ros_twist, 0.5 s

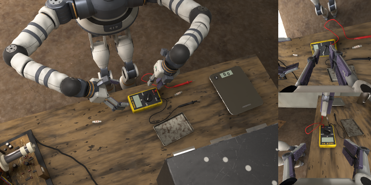R 464 -66 110, 2 75 -66, 100 -1 2, 106. L 466 80 133, -14 -27 -95, 16 94 -29, 28. Camera 944 -151 1085, -43 14 -89, 30 95 1

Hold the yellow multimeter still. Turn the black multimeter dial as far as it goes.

right_twist: {linear: {x: 0.031, y: 0.051, z: -0.067}, angular: {x: -0.20, y: 0.03, z: 0.09}}
right_gripper: {position: 0.106}
left_twist: {linear: {x: 0.022, y: -0.049, z: -0.067}, angular: {x: 0.43, y: -0.30, z: -0.54}}
left_gripper: {position: 0.028}
